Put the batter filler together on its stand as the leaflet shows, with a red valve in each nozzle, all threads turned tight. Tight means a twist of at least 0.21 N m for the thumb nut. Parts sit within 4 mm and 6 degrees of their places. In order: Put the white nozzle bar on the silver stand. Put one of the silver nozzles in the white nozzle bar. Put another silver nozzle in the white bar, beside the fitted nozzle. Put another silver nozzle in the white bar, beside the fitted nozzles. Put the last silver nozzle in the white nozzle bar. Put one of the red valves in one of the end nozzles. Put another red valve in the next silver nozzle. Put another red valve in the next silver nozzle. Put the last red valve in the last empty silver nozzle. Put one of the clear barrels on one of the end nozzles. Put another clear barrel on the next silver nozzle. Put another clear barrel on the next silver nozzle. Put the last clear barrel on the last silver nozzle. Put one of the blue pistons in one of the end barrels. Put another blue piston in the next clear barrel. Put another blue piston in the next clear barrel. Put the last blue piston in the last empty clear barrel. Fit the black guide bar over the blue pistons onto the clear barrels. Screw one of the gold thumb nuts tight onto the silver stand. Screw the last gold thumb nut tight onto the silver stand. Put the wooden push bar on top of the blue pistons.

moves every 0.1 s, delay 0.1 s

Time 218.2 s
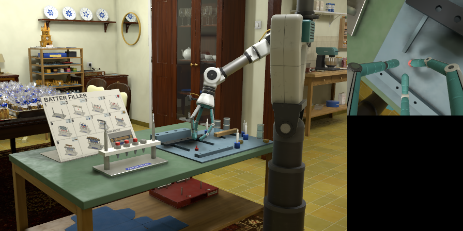C511 R525610683477594476570533563026t500480700i517510700m483510700e619499713

R495499495517503483500
R496505496516503484500
R498513497511502489500
R499519498
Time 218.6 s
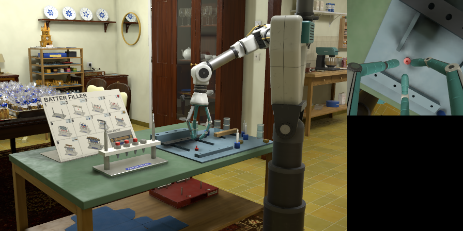C511 R525610683495600494576508564027t500480700i518510700m482510700e603496712

R501516499503501497500
R501510499
hold
hold
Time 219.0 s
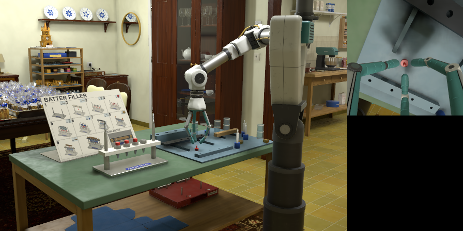C511 R525615684501600500577500563027t500480700i518510700m482510700e596497711

hold
hold
R501504499
R502509499
R502514499
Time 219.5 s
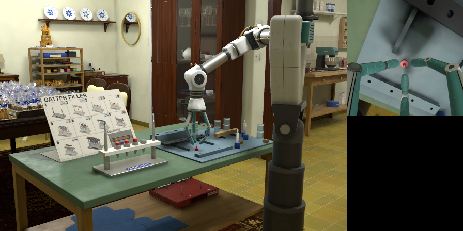C511 R525616684501600500577500563027t500480700i518510700m482510700e595497711

R502515499
R501515498
R500514498
R500510499
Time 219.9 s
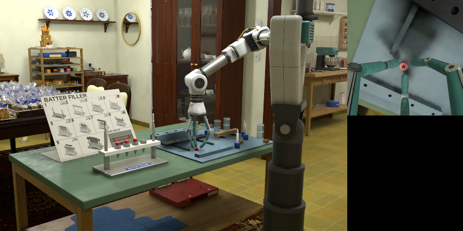C511 R525621684501600500577499563027t500480700i518510700m482510700e594499711

R501505499
hold
Rt500503500i497499500m503499500
Rt500505500i495498500m505498500
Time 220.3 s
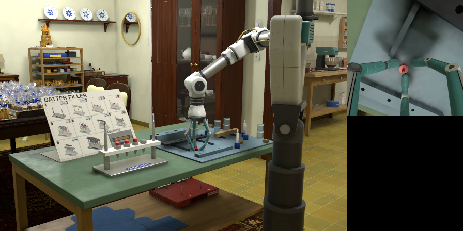C511 R525623684501600500577499563027t500480700i517509700m482510700e593500711

Rt500505500m505498500
Rt500505500i495498500m505497500
Rt500505500i495497500m505497500
Rt500501500m500499500
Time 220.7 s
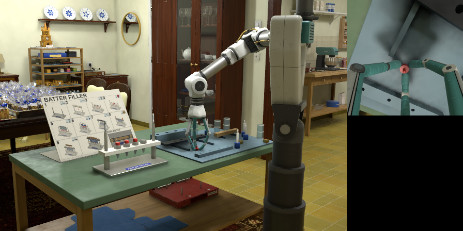C511 R525623684501600500577500563017t500485700i512507700m487508700e593500711

Rt500502499i499499499m502498499
Rt500506497i495497497m507495497
Rt500507498i495497498
R500496499t500505499
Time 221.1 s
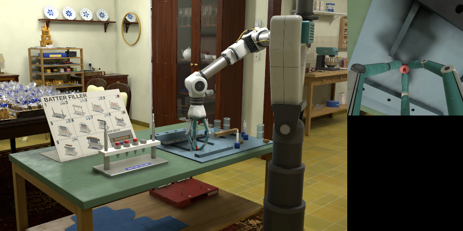C511 R525623684501600500577500563014t500486700i510506699m487508700e593500711

R500492499
R500483499
R500476498
R501478498
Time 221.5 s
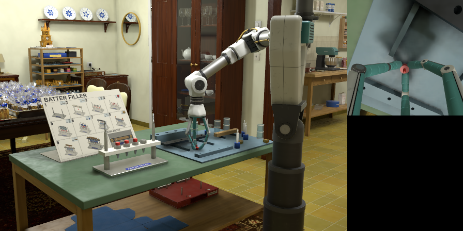C511 R525622684501600500577500563014t500487700i510506699m488508700e594500711

hold
hold
hold
hold
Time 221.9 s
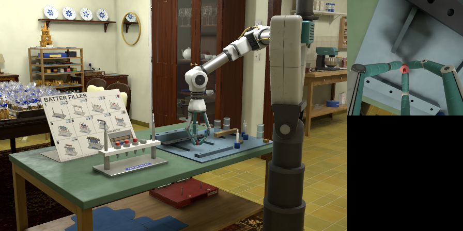C511 R525616684501600500577500563014t500487700i510506699m488508700e596498711

R499495498504505497500
R499493497508511494500
R498491496512516492500
R499492496513518490500e461490490
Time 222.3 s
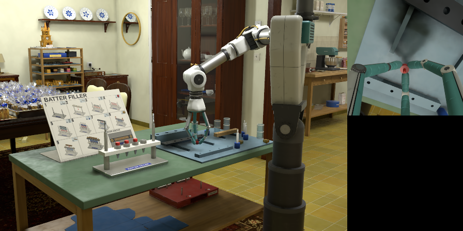C511 R526615684504600504581494558014t500487700i510506699m488508700e593497711

R500493496514519490500e460493488
R501495497514519489500e458496486
R501498497514520489500
R501499498514520489500
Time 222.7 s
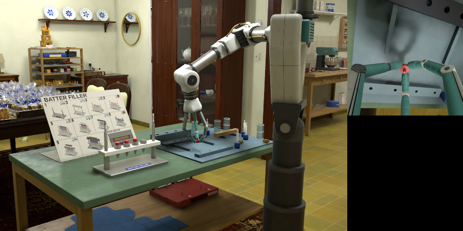C511 R526614684517597516590477538014t500487700i510506699m488508700e581494708

R501499498514520489500e468513486
R501500497514519489500
R502501497514519489500
R502502498514519489500
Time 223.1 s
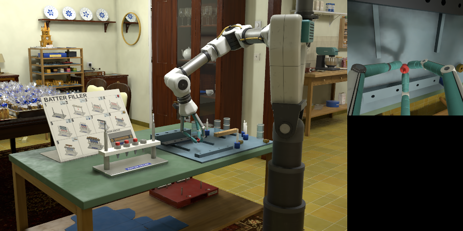C511 R528613684533591525592463514014t500487700i510506699m488508700e569497703

R502502498514519490500
R503503499514519490500
R503504499514519490500
R504504499514519489500
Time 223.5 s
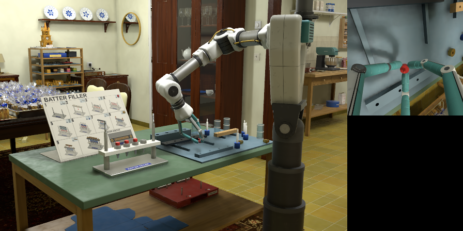C511 R529614684549582529587452489014t500487700i510506699m488508700e559501697

R503504499514519489500t500505498i495499498m506495498
R503504500514519489500
R503504500514520490500
R504504500514519490500
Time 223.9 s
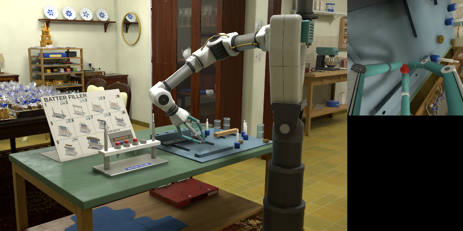C511 R531615685564571529576446464014t500487699i510507699m487508700e551508690

R504504500514519490500
R504504501514519490500
R503505501514519490500
R503506501514519490500i496497499
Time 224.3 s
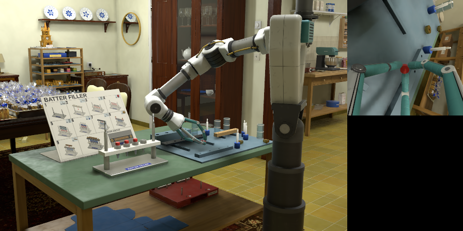C511 R533616685577559523559445441014t500487699i510507699m487508700e546515683

R502507501514519490500
R502508501513519490500
R501509500511516491500
R503511500509513492500e489539458
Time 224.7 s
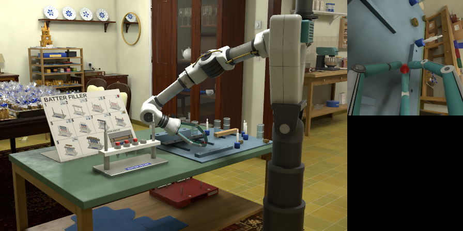C511 R534618685587547513539450423014t500487699i510507699m487508700e542526675

R502511499507510494500e489536457
R500511499
R498509498t500503499i497498499m505497498
R499505498501500501500t500501500i499499500m501499500
